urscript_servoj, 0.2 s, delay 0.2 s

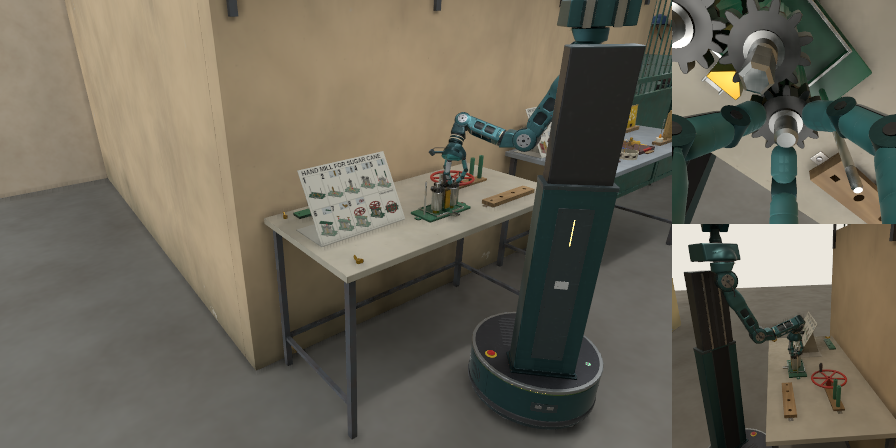R joints -66 19 87 40 -101 104, 182 397 142, 1 -3 -100, 88 -47 2, 28, tips 0 -22 152, 20 11 152, -19 11 152. Torso joints 813. Base. Camera -1749 505 797, 89 19 -41, 19 -98 -3
servoj([-1.1553, 0.3322, 1.5186, 0.6944, -1.7619, 1.8193])
rq_move(207)
set_thumb([0.000, -0.022, 0.152])
set_index([0.020, 0.011, 0.152])
set_middle([-0.019, 0.011, 0.152])
set_torso([0.813])
set_base([0.000, 0.000, 0.0000])

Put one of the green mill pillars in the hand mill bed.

servoj([-1.1458, 0.3321, 1.6056, 0.7053, -1.8129, 1.8743])
rq_move(187)
set_thumb([0.000, -0.027, 0.152])
set_index([0.024, 0.014, 0.152])
set_middle([-0.024, 0.014, 0.152])
set_base([0.000, 0.000, 0.0004])
